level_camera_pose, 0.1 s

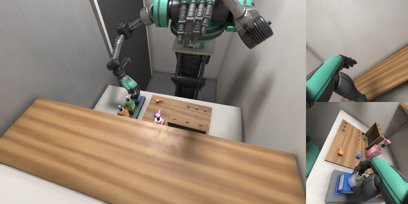R -180 740 669, 0 100 0, 80 0 -60, 26, tips 8 28 123, 25 68 125, 7 70 125, -10 41 58, -21 41 52. L 71 230 395, -14 87 -48, 24 50 83, 96, tips 15 12 123, 21 -106 124, 4 -106 125, -13 -107 122, -28 -104 102. Base. Camera 855, -6 78 62, 100 8 0
R455685417500600500580500440026t500500500i500500500m500500500r500500500l500500500 L518558349486587452524550583096t500500500i500500500m500500500r500500500l500500500 B500500500

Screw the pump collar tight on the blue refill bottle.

R455685417500600500574500432011t512520494i497491497m499489496r500501498l500501499 L518558348
